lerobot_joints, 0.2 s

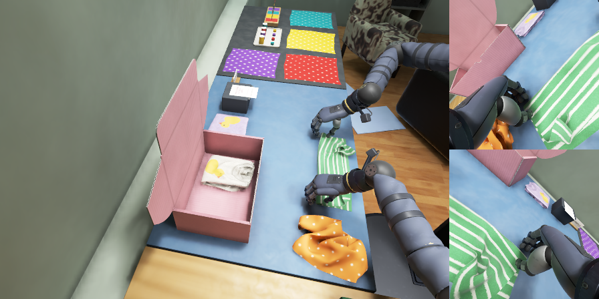R joints 50 56 -72 127 28 -75 70, 468 -194 824, 0 0 -100, 100 3 0, 24, tips 15 27 124, 21 66 126, 4 67 126, -12 67 122, -28 69 109. L joints 63 44 -85 119 32 -71 67, 487 102 823, 0 0 -100, -97 26 0, 25, tips 15 -27 124, 21 -67 125, 4 -67 125, -12 -67 122, -28 -69 109. Torso joints 655. Base. Camera 688 649 1588, 14 -66 -73, -98 -19 -1
{"right_j1.pos": 49.5, "right_j2.pos": 56.3, "right_j3.pos": -71.9, "right_j4.pos": 126.6, "right_j5.pos": 28.5, "right_j6.pos": -75.2, "right_j7.pos": 70.1, "right_grip.pos": 25, "right_thumb_x.pos": 15.1, "right_thumb_y.pos": 27.3, "right_thumb_z.pos": 124.4, "right_index_x.pos": 21.0, "right_index_y.pos": 66.5, "right_index_z.pos": 125.6, "right_middle_x.pos": 4.0, "right_middle_y.pos": 66.9, "right_middle_z.pos": 125.7, "right_ring_x.pos": -12.0, "right_ring_y.pos": 66.6, "right_ring_z.pos": 121.5, "right_little_x.pos": -27.9, "right_little_y.pos": 68.6, "right_little_z.pos": 109.3, "left_j1.pos": 62.8, "left_j2.pos": 43.6, "left_j3.pos": -85.4, "left_j4.pos": 119.4, "left_j5.pos": 32.0, "left_j6.pos": -70.6, "left_j7.pos": 67.2, "left_grip.pos": 26, "left_thumb_x.pos": 15.2, "left_thumb_y.pos": -27.0, "left_thumb_z.pos": 124.2, "left_index_x.pos": 21.2, "left_index_y.pos": -66.6, "left_index_z.pos": 125.1, "left_middle_x.pos": 4.0, "left_middle_y.pos": -66.6, "left_middle_z.pos": 125.3, "left_ring_x.pos": -12.4, "left_ring_y.pos": -67.0, "left_ring_z.pos": 121.5, "left_little_x.pos": -27.8, "left_little_y.pos": -69.1, "left_little_z.pos": 109.4, "t1.pos": 654.9, "forward.pos": 0.0, "left.pos": 0.0, "turn_left.pos": 0.0}

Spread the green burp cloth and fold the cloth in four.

{"right_j1.pos": 48.9, "right_j2.pos": 56.0, "right_j3.pos": -72.2, "right_j4.pos": 126.1, "right_j5.pos": 27.6, "right_j6.pos": -74.7, "right_j7.pos": 70.3, "right_grip.pos": 25, "right_thumb_x.pos": 15.2, "right_thumb_y.pos": 27.0, "right_thumb_z.pos": 124.4, "right_index_x.pos": 20.9, "right_index_y.pos": 66.2, "right_index_z.pos": 125.9, "right_middle_x.pos": 4.1, "right_middle_y.pos": 66.8, "right_middle_z.pos": 125.7, "right_ring_x.pos": -12.0, "right_ring_y.pos": 66.5, "right_ring_z.pos": 121.6, "right_little_x.pos": -27.8, "right_little_y.pos": 68.4, "right_little_z.pos": 109.3, "left_j1.pos": 62.2, "left_j2.pos": 43.5, "left_j3.pos": -85.6, "left_j4.pos": 119.0, "left_j5.pos": 31.2, "left_j6.pos": -70.0, "left_j7.pos": 67.3, "left_grip.pos": 26, "left_thumb_x.pos": 15.3, "left_thumb_y.pos": -27.7, "left_thumb_z.pos": 124.4, "left_index_x.pos": 21.2, "left_index_y.pos": -66.0, "left_index_z.pos": 124.7, "left_middle_x.pos": 4.0, "left_middle_y.pos": -66.3, "left_middle_z.pos": 125.4, "left_ring_x.pos": -12.4, "left_ring_y.pos": -67.4, "left_ring_z.pos": 121.6, "left_little_x.pos": -27.7, "left_little_y.pos": -68.9, "left_little_z.pos": 109.4, "t1.pos": 654.9, "forward.pos": -0.1, "left.pos": 0.0, "turn_left.pos": 0.0}
